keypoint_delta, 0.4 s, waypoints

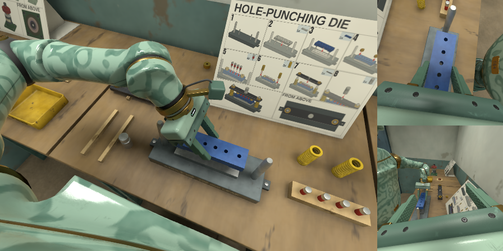R 383 100 177, -91 9 40, 35 -30 89, 110. L 47 370 189, 53 82 -22, -38 0 -92, 48. Base. Camera 1331, 0 84 55, 100 0 0

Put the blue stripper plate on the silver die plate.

R500500499500499501500499501 L499507500505499513495499488 B500500500
